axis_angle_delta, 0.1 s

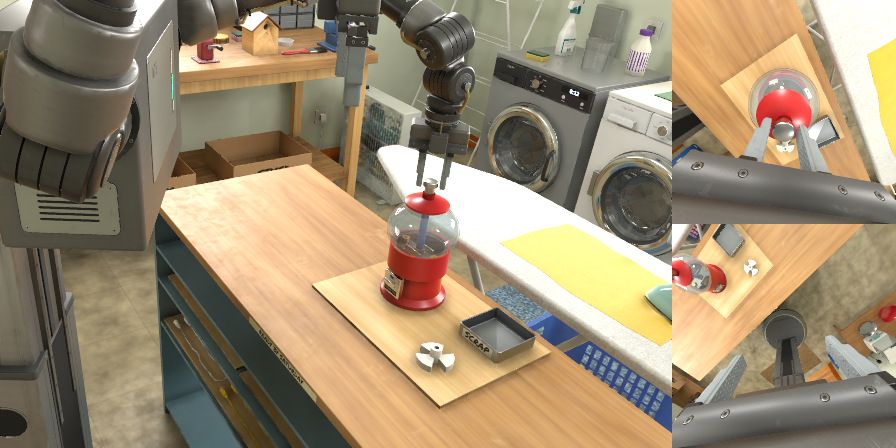R 379 -77 579, 0 0 -100, 0 -100 0, 110. L 607 269 280, 0 0 -100, 97 -24 0, 35. Base. Camera 283 -896 828, 11 87 -49, 99 -7 8

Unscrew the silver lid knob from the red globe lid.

right position: 0.0 0.0 0.0
left position: 0.0 0.0 0.1; rotation: 0.00 0.00 -1.00 5.0; gripper: 2.3
base: 0.0 0.0 0.0
